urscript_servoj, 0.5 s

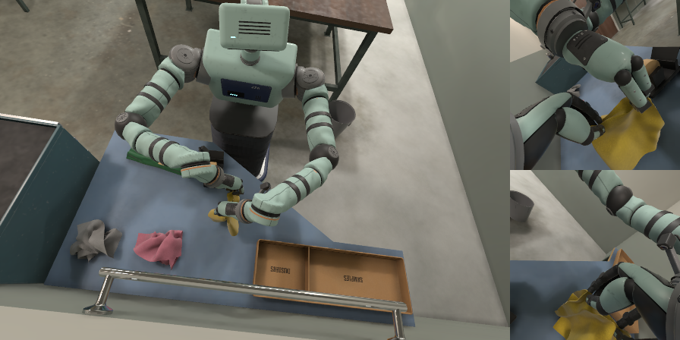R joints 95 43 -52 91 125 -87 2, 540 7 155, 0 0 -100, 0 100 0, 0, tips 13 37 102, 17 48 104, 3 48 103. L joints 100 35 -53 63 135 -96 -12, 616 7 154, -7 0 -100, 0 100 0, 1, tips 13 -36 102, 17 -49 104, 3 -49 104. Torso joints 118. Base. Camera 810 32 875, -44 5 -90, -11 99 11
servoj([1.6504, 0.7523, -0.9067, 1.5940, 2.1840, -1.5215, 0.0362]) # right
rq_move(255) # right
set_thumb([0.013, 0.037, 0.102]) # right
set_index([0.017, 0.048, 0.104]) # right
set_middle([0.003, 0.048, 0.103]) # right
servoj([1.7368, 0.6166, -0.9214, 1.0917, 2.3601, -1.6830, -0.2139]) # left
rq_move(252) # left
set_thumb([0.013, -0.036, 0.102]) # left
set_index([0.017, -0.049, 0.104]) # left
set_middle([0.003, -0.049, 0.104]) # left
set_torso([0.118])
set_base([0.000, 0.000, 0.0000])

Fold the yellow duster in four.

servoj([1.6463, 0.7504, -0.9075, 1.5939, 2.1791, -1.5187, 0.0337]) # right
rq_move(207) # right
set_thumb([0.012, 0.024, 0.104]) # right
set_index([0.017, 0.053, 0.105]) # right
set_middle([0.003, 0.053, 0.105]) # right
servoj([1.7367, 0.6170, -0.9214, 1.0926, 2.3604, -1.6830, -0.2132]) # left
rq_move(255) # left
set_thumb([0.014, -0.043, 0.100]) # left
set_index([0.018, -0.045, 0.103]) # left
set_middle([0.004, -0.047, 0.103]) # left
